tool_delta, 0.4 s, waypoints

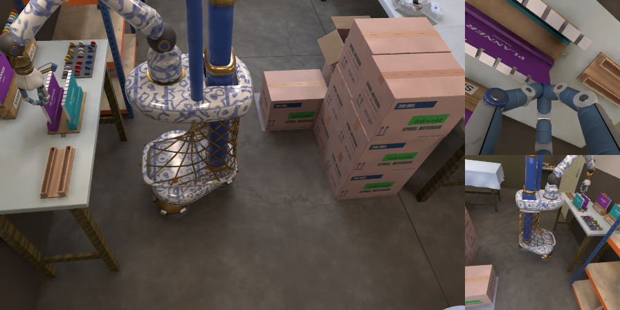R -658 992 951, 0 100 1, 18 1 -98, 0, tips 0 -8 144, 4 5 144, -5 5 143. Base. Camera 1915, 4 80 59, 100 -6 0

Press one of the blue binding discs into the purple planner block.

R500500501500501500500t500499500i501500500m499501500 B499500500
